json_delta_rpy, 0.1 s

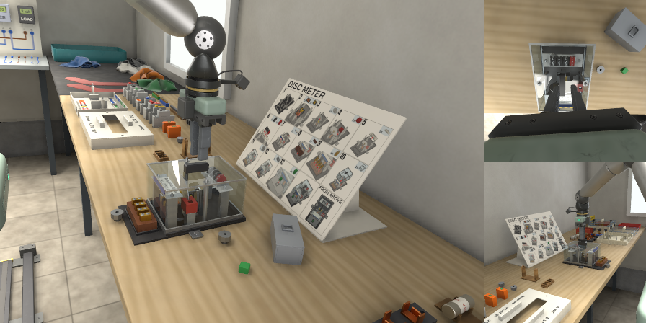R 506 -213 150, 0 0 -100, 10 -100 0, 22. Base. Camera 229 -834 414, 49 79 -38, 87 -49 10

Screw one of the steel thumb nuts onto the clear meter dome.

{"arm": {"position": {"x": 0.8, "y": -8.7, "z": -0.4}, "rotation": {"roll": 0.0, "pitch": 0.0, "yaw": 6.9}, "grip": 0.32}}
